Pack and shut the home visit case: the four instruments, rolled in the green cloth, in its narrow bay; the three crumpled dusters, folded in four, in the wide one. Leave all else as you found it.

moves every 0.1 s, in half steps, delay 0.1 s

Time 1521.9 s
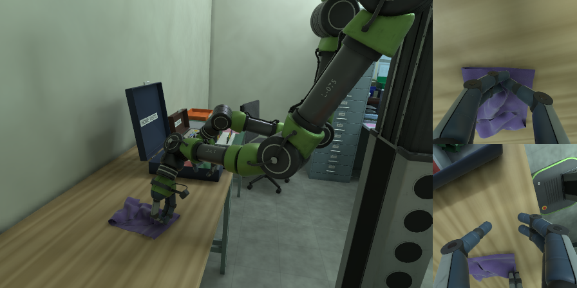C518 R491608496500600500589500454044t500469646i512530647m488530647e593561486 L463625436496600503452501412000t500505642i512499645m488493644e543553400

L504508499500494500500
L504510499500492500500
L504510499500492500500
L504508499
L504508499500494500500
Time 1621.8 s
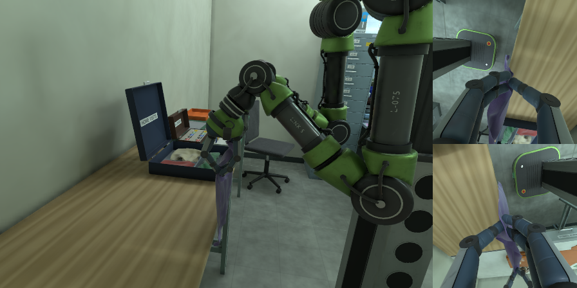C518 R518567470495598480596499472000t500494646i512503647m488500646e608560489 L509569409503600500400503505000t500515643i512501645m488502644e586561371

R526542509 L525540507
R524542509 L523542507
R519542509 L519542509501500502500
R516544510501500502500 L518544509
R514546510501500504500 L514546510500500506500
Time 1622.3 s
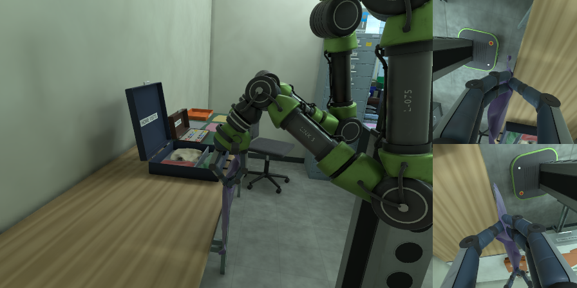C518 R523575471497598479596497472000t500494646i512503647m488500646e619558491 L514578410504600500400504505000t500515643i512501645m488502644e593559365

R510546512502500506500 L512546511500500506500
R507546510502500508500 L510546512501500508500
R506544511502500508500 L507546510501500508500
R503544510503500510500 L503544510501500508500
R499542511503500510500 L499542511501500508500
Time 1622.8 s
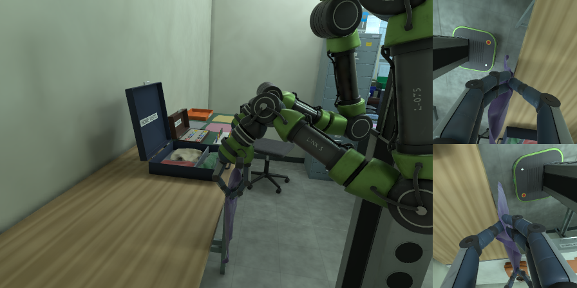C518 R525586474493598480596502472000t500494646i512503647m488500646e629554492 L516588412499600500400499505000t500515643i512501645m488502644e598557358

R495542510503502510500 L495540510501500508500
R489540512502502508500 L491538511501500510500
R487538512502500508500 L488538510501500510500
R487538511502500508500 L488536510501500510500
R485536511502500508500 L487534511
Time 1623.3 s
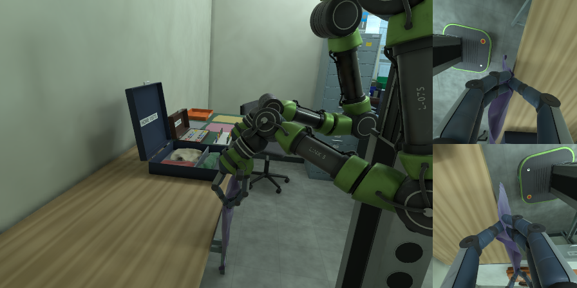C518 R524593476487598482596507472000t500494645i512503647m488500646e632553492 L514595414494600500400494505000t500515643i512501645m488502644e598556356

R482534510502500508500 L487532511502500506500
R480528510 L482528510502500506500
R476524512501500504500 L478524509
R474520510 L476520510
R472518511 L474516510
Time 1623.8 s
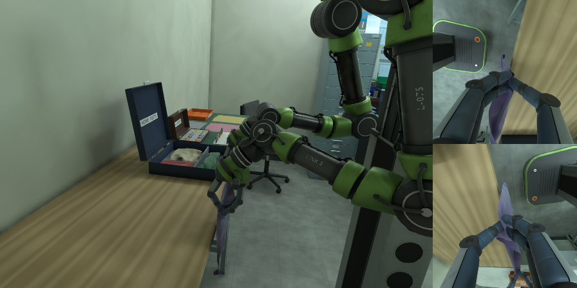C518 R520600478483597484595512472000t500494645i512503647m488500646e631553490 L511602416489599501401489505000t500515643i512501645m488502644e597556357

R469516510 L474516510
R470516512 L473514508
R468516510 L471514509
R468516510499500498500 L469512510
R465516509 L469514508499500498500
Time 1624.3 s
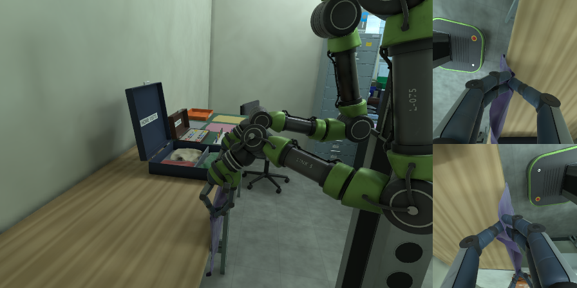C518 R514603480483597484595512472000t500494645i512503647m488500646e626555488 L505605419489599501401489505000t500515643i512501645m488502644e594558361

R465514509499500498500 L469512508
R475510506 L477508505
hold
R496500501
hold
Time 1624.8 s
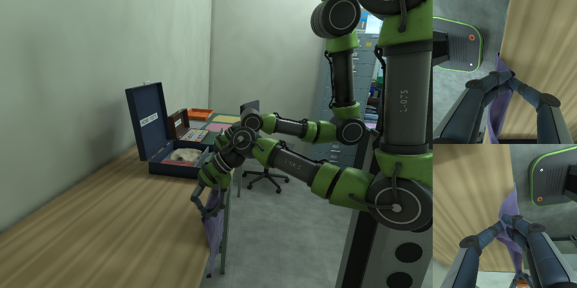C518 R507606482484597483596511472000t500494645i512503647m488500646e619558487 L500607420490600501401490505000t500515643i512501645m488502644e590559365

hold
hold
hold
R488504502499500498500 L490504501499500498500
R477508505 L478508505
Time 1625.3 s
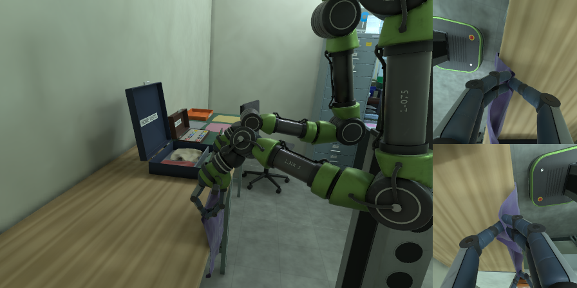C518 R507606482484597483595511472000t500494645i512503647m488500646e619558487 L500607420490599501401490505000t500515643i512501645m488502644e590559365

R464512507499500496500 L466510506499500496500
R459512509 L461510508
R452512509499500496500 L456510508499500496500
R450512508 L452508507
R446510509499500496500 L448508508501500496500
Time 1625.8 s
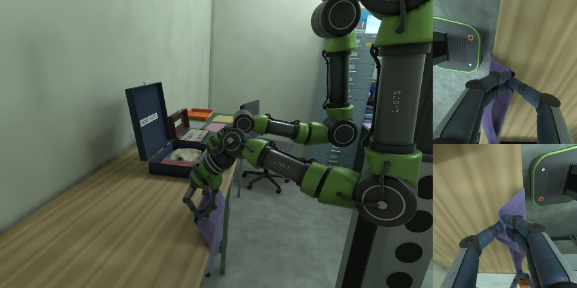C518 R501608483486598483596509472000t500494645i512503647m488500646e611560486 L493609421492600500400492505000t500515643i512501645m488502644e585561370

R446510507 L446508507
R442508508499500496500 L444508507
R442508508 L444508507499500498500
R442508508499500496500 L444508507499500498500
R442508508 L444508507499500496500
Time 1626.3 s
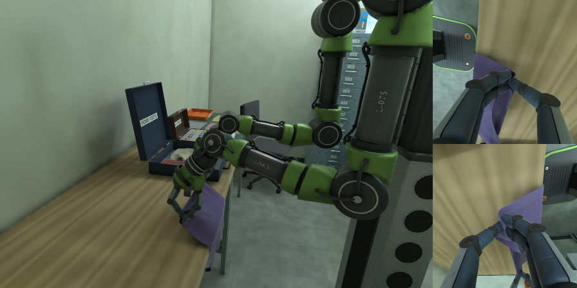C518 R489611485489598482596506472000t500494645i512503647m488500646e598561486 L482611423495600500400495505000t500515643i512501645m488502644e576561377

R442508508499500496500 L443508506
R442506508 L443506506501500497500
R441506506 L443504506501500497500
R443504506499500498500 L442504508
R443502506 L442502508499500498500
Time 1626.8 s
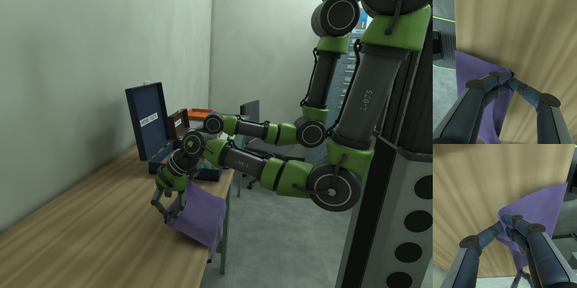C518 R477612486491598481596503472000t500494645i512503647m488500646e585561487 L470613424497600500400497505000t500515643i512501645m488502644e566561382

R442500508499500498500 L441502506
R442500508 L441500506499500498500
R440500509499500498500 L441500506
R441500506 L442500508
R441500506 L441500506500500500500
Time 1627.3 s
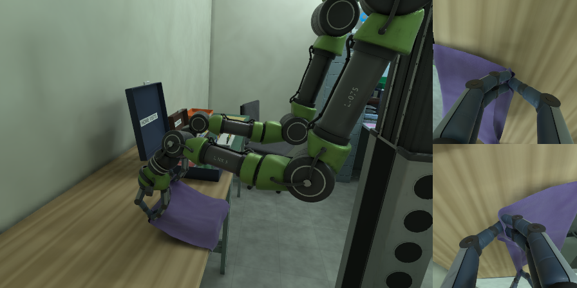C518 R465613488493598481596502472000t500494646i512503647m488500646e572559488 L458614426499600500400499505000t500515643i512501645m488502644e554559387

R441500506499502498500 L443500506499500498500
R442498508 L443498506
R444498507 L446498507
R447496506 L446496507
R451494505500500500500 L449494506502500499500
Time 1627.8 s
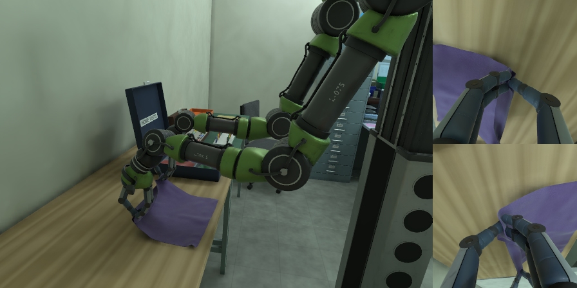C518 R452614489494598480596500472000t500494646i512503647m488500646e559555489 L446614427500600500400501505000t500515643i512501645m488502644e543555392

R456490506 L454492506
R458488505 L458490505
R459486504500500500500 L459488504
R461486504 L461486504
R462486506 L463488503
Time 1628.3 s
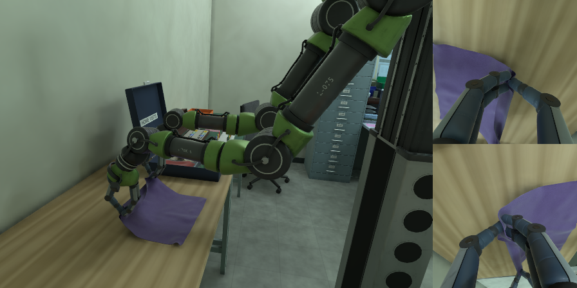C518 R443612490494598480596500472000t500494646i512503647m488500646e549551490 L436613429501600500400501505000t500515643i512501645m488502644e533550395

R464486505 L463486503
R466484505 L465484503
R470482503 L470484503
R474478504501500502500 L474482504499500503500
R478478503 L476480503
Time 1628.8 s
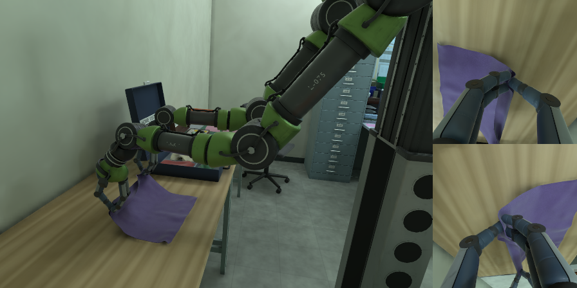C518 R435610492494598480596500472000t500494646i512503647m488500646e541546491 L429611430501600500400501505000t500515643i512501645m488502644e526546397

R480476502 L478478503
R484478503501500502500 L482480502501500502500
R488480502 L484482503
R490482501 L490486501501500502500
R494486500 L494488502
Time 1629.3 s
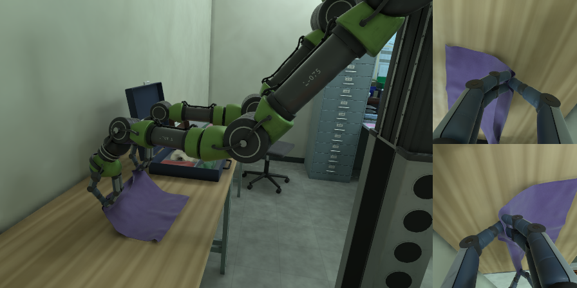C518 R431606492493598481596501472000t500494645i512503647m488500646e538544491 L424607430500600500400500505000t500515643i512501645m488502644e522543398

L497492499
hold
hold
L502498499
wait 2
R504498499501500502500 L504498499
R508496499 L508498499501502502500
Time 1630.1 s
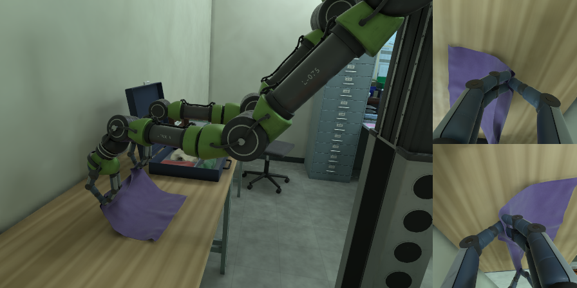C518 R430604492493598481596501472000t500494645i512503647m488500646e537543491 L423606430499600500400499505000t500515643i512501645m488502644e521542398

R516496497 L512500498
R524494497501498502500 L518500496501504502500
R530494495501498504500 L522500495501506502500
R534494494501498504500 L525500494501506502500
R536494493501498504500 L527500493501506502500
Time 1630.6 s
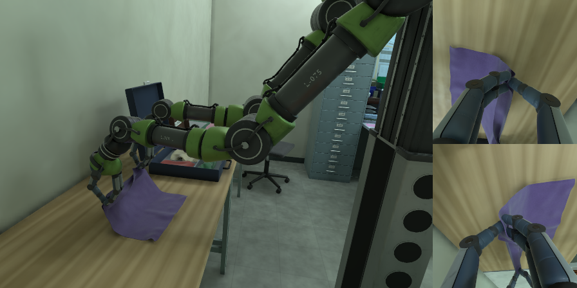C518 R432604492492598481596503473000t500494645i512503647m488500646e541546491 L425606430498600500400498507000t500515643i512501645m488502644e524544397

R538496494501498504500 L529502493
R540498494501498504500 L532504494501504502500
R542502493 L532506494
R542502493501500504500 L534506495
R542504493 L536508495499500503500
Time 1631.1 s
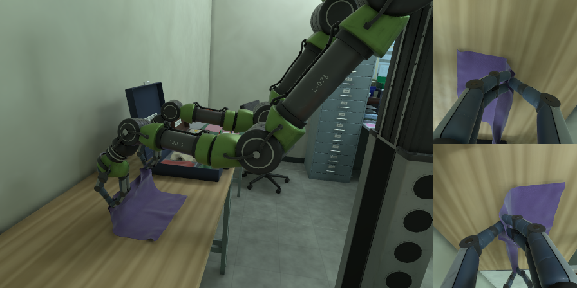C518 R439603491489598482596506474000t500494645i512503647m488500646e549551490 L430607429497600501401497510000t500515643i512501645m488502644e530548395

R542506493501500504500 L536510495
R542508493501500504500 L536512493
R540510494501500504500 L532512494501500502500
R537514492502500506500 L532514494
R537518492 L530516495501500502500
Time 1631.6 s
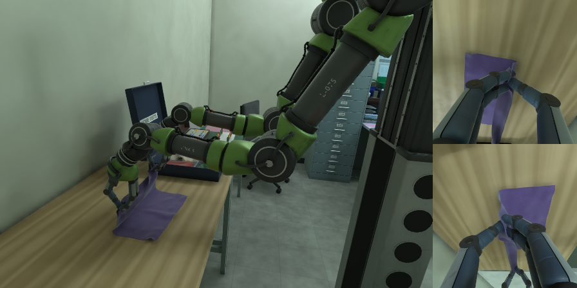C518 R447605490486598483596509474000t500494645i512503647m488500646e559555489 L437609428496600500401496510000t500515643i512501645m488502644e537552393

R537520492500500506500 L532518494
R536520493 L530518495501500502500
R536522493500500506500 L530520495501500502500
R534522494 L528518495
R532524494501500504500 L526520496
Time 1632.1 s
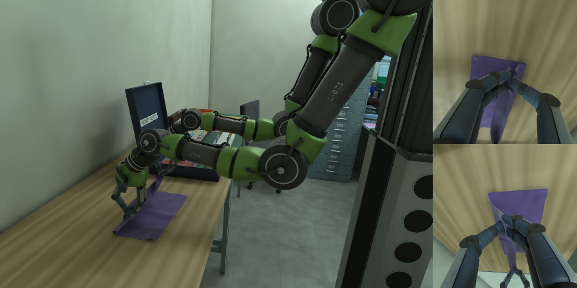C518 R454609488483597483596512474000t500494645i512503647m488500646e567558488 L442613427495600501401495510000t500515643i512501645m488502644e543555391

R528526495501500504500 L522520497
R524526497 L522522497
R524526497501500504500 L520522496
R524526497 L520522496
R524526497501500504500 L518522496
